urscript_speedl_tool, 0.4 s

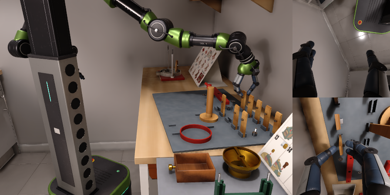R 437 356 949, -3 100 0, -100 -3 -9, 22, tips 0 -20 145, 12 19 147, -12 19 147. L -536 453 1535, 15 95 26, -49 30 -82, 126, tips 0 75 145, 12 -74 147, -12 -74 147. Base. Camera 1339, -1 36 93, 100 4 0

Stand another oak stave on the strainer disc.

speedl(in_tool([0.000, 0.000, 0.000, 0.00, 0.00, 0.00]), a=5) # right
rq_move(237) # right
set_thumb([0.000, 0.016, -0.001]) # right
set_index([0.000, -0.020, -0.001]) # right
set_middle([0.000, -0.020, -0.001]) # right
speedl(in_tool([0.000, 0.000, 0.000, 0.00, 0.00, 0.00]), a=5) # left
rq_move(0) # left
set_thumb([0.000, 0.000, 0.000]) # left
set_index([0.000, 0.000, 0.000]) # left
set_middle([0.000, 0.000, 0.000]) # left
set_base([0.000, 0.000, 0.000])
